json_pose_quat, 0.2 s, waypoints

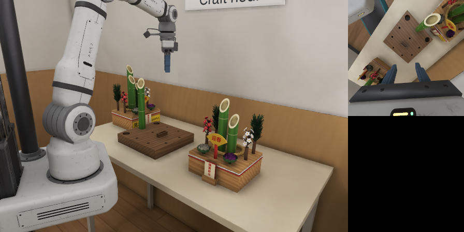R 477 293 357, 0 -1 -100, 30 95 -1, 50. Base. Camera 69 -748 507, 37 87 -31, 92 -39 1
{"arm": {"position": [0.477, 0.293, 0.357], "rotation": [0.001, -0.153, -0.988, 0.005], "gripper": 0.050}, "base": [0.000, 0.000, 0.000]}

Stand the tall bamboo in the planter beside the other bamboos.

{"arm": {"position": [0.443, 0.342, 0.358], "rotation": [0.001, -0.109, -0.994, 0.005]}, "base": [0.000, 0.000, 0.001]}
